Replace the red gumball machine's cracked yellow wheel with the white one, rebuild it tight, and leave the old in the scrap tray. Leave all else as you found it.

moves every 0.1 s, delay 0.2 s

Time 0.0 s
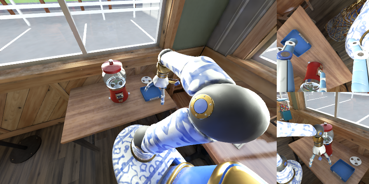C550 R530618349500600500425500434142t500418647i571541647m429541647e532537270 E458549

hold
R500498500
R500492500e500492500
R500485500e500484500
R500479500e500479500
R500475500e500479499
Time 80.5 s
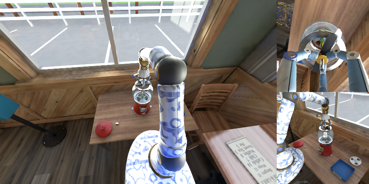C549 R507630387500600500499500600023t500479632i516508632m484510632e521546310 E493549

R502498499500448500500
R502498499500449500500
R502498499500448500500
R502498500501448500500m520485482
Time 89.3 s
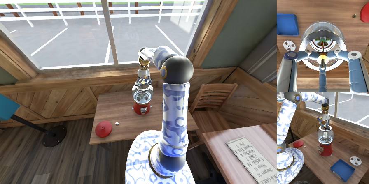C549 R507630387500600500404501527023t500480631i518509631m483509631e527546312 E493549

R499498501500449500500
R499498501500448500500
R499498501501448501500
R499498501501448501500
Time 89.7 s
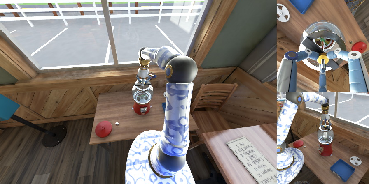C549 R507630387501600500413500451023t500480631i518509632m483509631e530547313 E493549

R498498501501448500500
R499498501501452500500
R499498500500469501500
hold
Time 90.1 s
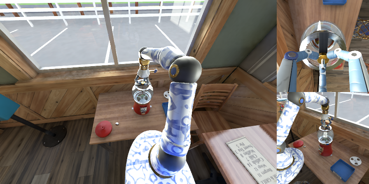C549 R507630388501600500473500404023t500481631i518509632m483509632e534547314 E493549

hold
hold
R499498500500501500500t500505497i492495495m508496495
R499498500500503500500t500501500i499500500m501500500
R499498500500507500500t500499500i501500500m499500500
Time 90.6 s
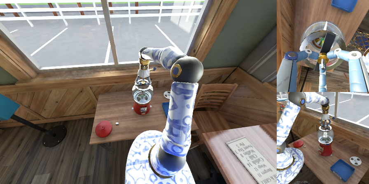C549 R507630388500600500490500400023t500481631i518510632m483509632e536548314 E493549

R499498500500512500500t500498500i501501500m499501500
R499499500500523500500t500497499i501501499m498501499
R499500500500535500500t500497499i501502499m497501499
R500500500499545500500t500496500i502503499m496502499
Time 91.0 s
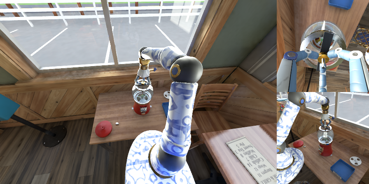C549 R507629388500600500476500403027t500479632i521510633m481511632e535548314 E493549

R500500500499551500500i502502500m497501500
R500500500499553500500t500498501
R500500500500553500500m499501501
R500500500500554500500t500499501
